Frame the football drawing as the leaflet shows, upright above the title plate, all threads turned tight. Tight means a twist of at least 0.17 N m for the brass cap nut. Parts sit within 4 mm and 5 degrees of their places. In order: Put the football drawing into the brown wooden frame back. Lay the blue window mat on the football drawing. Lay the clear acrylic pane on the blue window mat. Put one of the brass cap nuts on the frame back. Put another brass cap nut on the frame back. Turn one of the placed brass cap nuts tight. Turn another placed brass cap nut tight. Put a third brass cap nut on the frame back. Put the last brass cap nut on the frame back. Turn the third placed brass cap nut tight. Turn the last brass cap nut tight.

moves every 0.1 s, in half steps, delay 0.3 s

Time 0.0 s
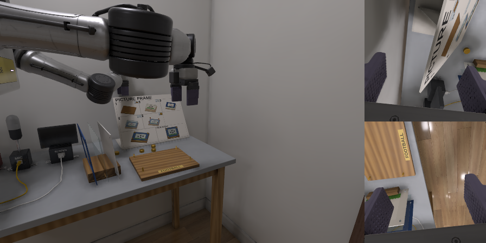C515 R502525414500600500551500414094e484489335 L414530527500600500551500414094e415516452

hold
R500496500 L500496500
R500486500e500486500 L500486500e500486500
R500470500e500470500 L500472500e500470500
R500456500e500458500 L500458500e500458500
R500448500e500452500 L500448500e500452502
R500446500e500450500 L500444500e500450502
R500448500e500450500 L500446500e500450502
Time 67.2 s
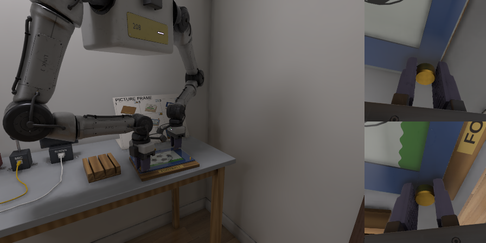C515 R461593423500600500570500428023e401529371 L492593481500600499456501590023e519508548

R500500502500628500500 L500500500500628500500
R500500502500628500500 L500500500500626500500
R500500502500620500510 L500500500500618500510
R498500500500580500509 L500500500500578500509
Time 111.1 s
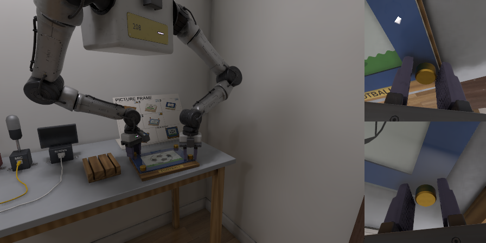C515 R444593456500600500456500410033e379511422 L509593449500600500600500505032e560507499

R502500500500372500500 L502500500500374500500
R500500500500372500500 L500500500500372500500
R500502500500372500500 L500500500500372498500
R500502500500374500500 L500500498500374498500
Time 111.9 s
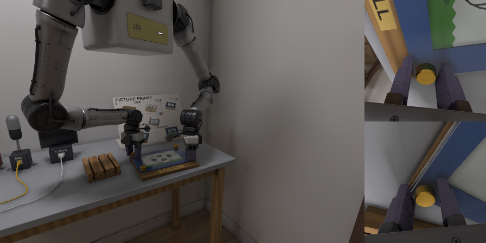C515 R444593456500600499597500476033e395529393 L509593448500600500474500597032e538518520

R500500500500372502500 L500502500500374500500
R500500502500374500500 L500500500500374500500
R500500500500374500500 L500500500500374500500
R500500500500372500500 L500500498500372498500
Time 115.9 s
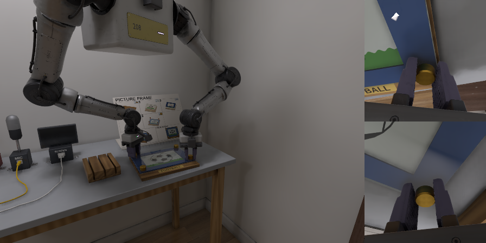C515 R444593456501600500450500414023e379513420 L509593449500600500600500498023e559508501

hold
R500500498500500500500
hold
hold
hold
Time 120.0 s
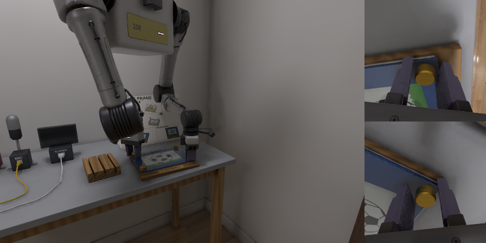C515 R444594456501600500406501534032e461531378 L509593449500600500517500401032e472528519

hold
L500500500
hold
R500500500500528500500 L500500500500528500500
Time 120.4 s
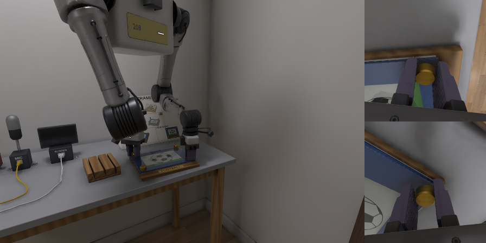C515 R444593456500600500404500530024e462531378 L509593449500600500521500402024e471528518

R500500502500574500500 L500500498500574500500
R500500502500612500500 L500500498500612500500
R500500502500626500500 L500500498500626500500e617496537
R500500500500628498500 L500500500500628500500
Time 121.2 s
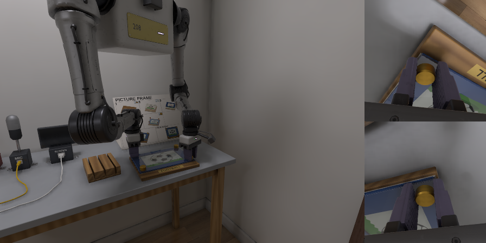C515 R444593456500600500474500596023e441535375 L509593448501600500428500430023e494527526

R500500500500626500500 L500500500500626500500
R500500498500628500500 L500500500500626500500
R500500498500626500500 L500500500500628500500
R500500498500626500500 L500500500500628500500
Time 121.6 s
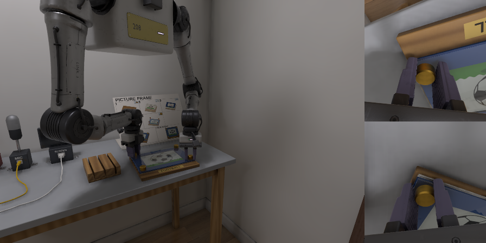C515 R444593456500600500559500581023e421535379 L509593448500600500401500512023e514524527

R500500498500626500500 L500500500500626500500
R500500498500628500500 L500500500500626500500
R500500498500628500500 L500500500500626500500
R500500498500628502500e442468560 L500500500500628500500
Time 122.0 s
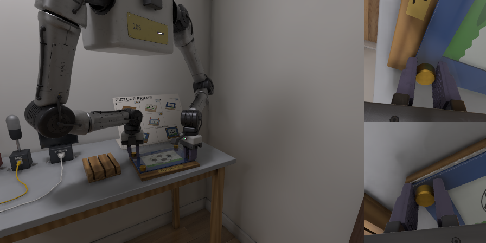C515 R444593456500600500600500505023e404532387 L509593448500600500448500585023e530521523

R500500498500628502500 L500500500500628500500
R500500498500602502500 L500500500500604500500
R498500498500558500500 L500500500500558500500
R498500498500546500500 L500500500500546500500
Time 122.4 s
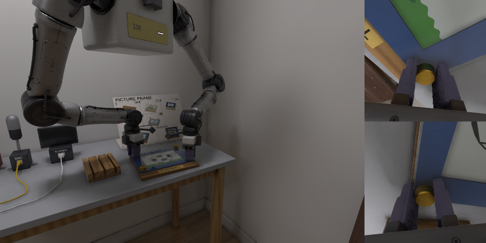C515 R444593456500600500566500425023e390526399 L509593449500600500534500594023e543516516

R500500498500572502500 L500500500500572500500
R500500500500598502500 L500500500500598500500
R500500500500604500500e477462563 L500500500500604500500
R502500500500598500500 L502500498500598500500
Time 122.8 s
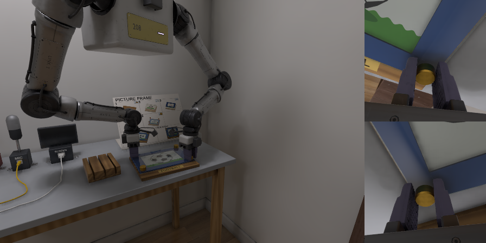C515 R444593456500600500523500403023e384521407 L509593449500600500574500567023e550513511

R502500500500584500500 L501500496498584500500
R502500498500560500500 L501500496498560500500
R500500498500532500500 L499500496500532500500
hold
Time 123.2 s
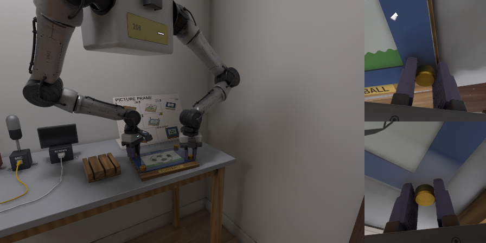C515 R444594456500600501456500410024e379513419 L509594449500600501600500505024e558509502

L499500494500502500500
hold
hold
hold
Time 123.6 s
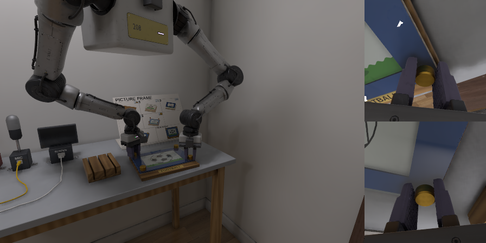C515 R444594456500600501439500421024e378510425 L509594449500600501599500485024e561507497

hold
hold
R500500498500500500510 L499500494498500500510
R500500498500500500509 L499500494498500500509
hold
L499500496
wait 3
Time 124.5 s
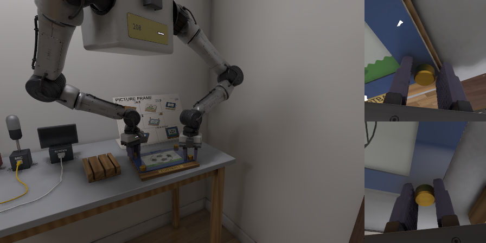C515 R444594456500600501439500421024e378510425 L509594449500600500599500485034e561507497

hold
hold
hold
R502494502500500500527 L500492500500500500527
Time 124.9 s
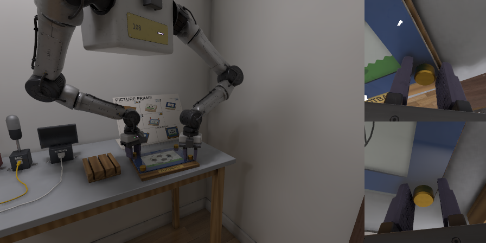C515 R443594456500600500439500421033e378510425 L509594449500600500599500485033e561507497

R502478500 L500474500
R498456502 L506454499
R490434502 L520432496
R478420504 L542422494
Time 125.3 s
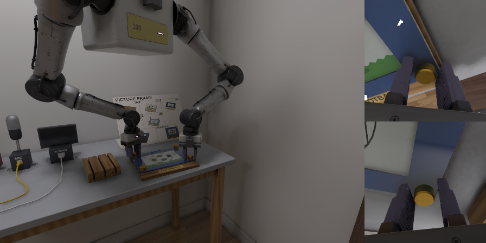C515 R444593456500600500439500421034e378510425 L509592449500600500599500485033e561506498

R460412505e449466475 L570426493
R442416507e448482440 L592436491
R436422506e454492427 L595444486
R442436507e468494435 L583454489
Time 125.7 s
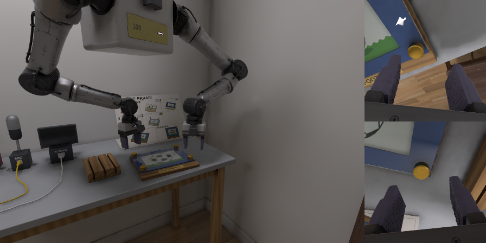C515 R441579456500600501439500421060e372504426 L515579448500600500599500485060e566500500

R456452506e480500447 L564466494
R470468502e491504461 L544478496
L520490496
R494496501
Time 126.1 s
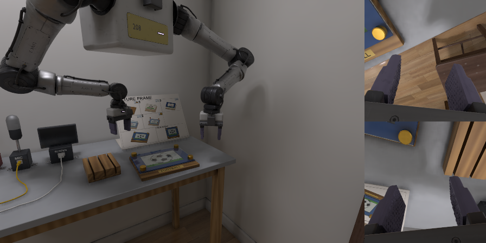C515 R429564458500600501439500421060e363501414 L533568446500600500599500485060e575486504

hold
L500500500
hold
hold
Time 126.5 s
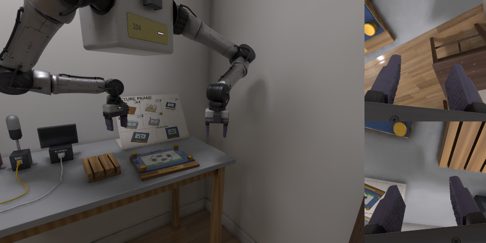C515 R426561458500600500439500421060e362501409 L536566445500600500599500485060e576482506

hold
hold
hold
hold
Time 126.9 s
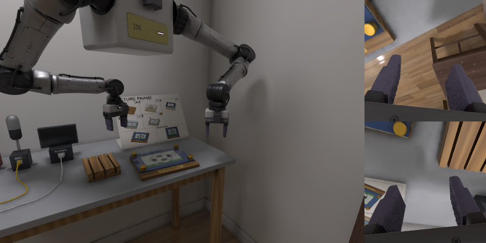C515 R426561458500600500439500421060e362501409 L537566445500600500599500485060e576482506

hold
hold
hold
hold
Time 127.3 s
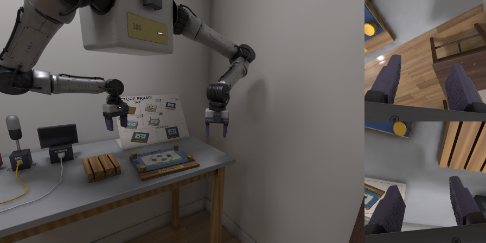C515 R426561458500600500439500421060e362501409 L537566445500600500599500485060e576482506

done
